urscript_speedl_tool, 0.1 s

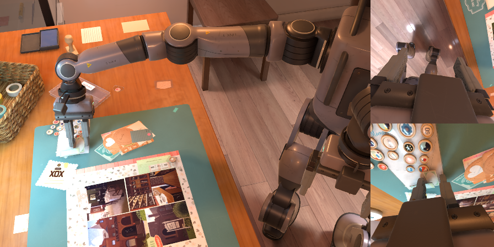R -288 776 663, 1 93 -37, 99 3 10, 29. L 264 561 351, 0 100 0, -90 0 43, 94. Camera 1547, 0 73 68, 100 0 0

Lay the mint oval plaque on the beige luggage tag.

speedl(in_tool([0.004, 0.001, 0.016, 0.00, 0.00, 0.00]), a=5) # right
rq_move(175) # right
speedl(in_tool([0.000, 0.000, 0.000, 0.00, 0.00, 0.00]), a=5) # left
rq_move(0) # left
